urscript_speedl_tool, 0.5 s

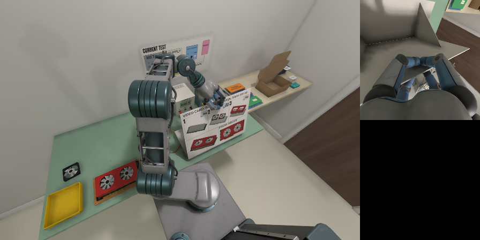R 189 447 454, 66 75 -6, 72 -65 -23, 2, tips 0 -9 157, 10 0 156, 0 11 157, -12 0 157. Base. Head -28 51. Camera 737, 0 78 62, 100 0 0

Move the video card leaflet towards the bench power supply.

speedl(in_tool([0.011, -0.038, 0.027, -0.04, -0.02, -0.05]), a=5)
rq_move(255)
set_thumb([-0.002, -0.001, -0.001])
set_index([0.000, 0.000, 0.000])
set_middle([0.000, 0.002, 0.001])
set_ring([0.000, 0.000, 0.000])
set_base([0.000, 0.000, 0.000])
set_head([0.00, 0.00])
